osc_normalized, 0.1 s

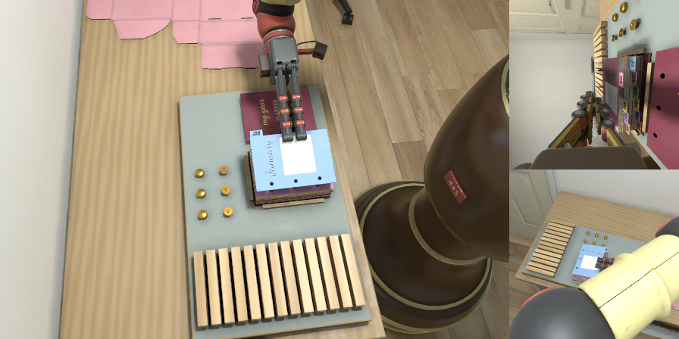R 471 -183 878, 17 97 -20, -4 -19 -98, 3. Base. Camera 670 167 1555, -14 -40 -91, -95 30 1

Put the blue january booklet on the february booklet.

[0.004, 0.004, -0.023, 0.000, 0.002, -0.014, 1.00, 0.000, 0.000, 0.000]
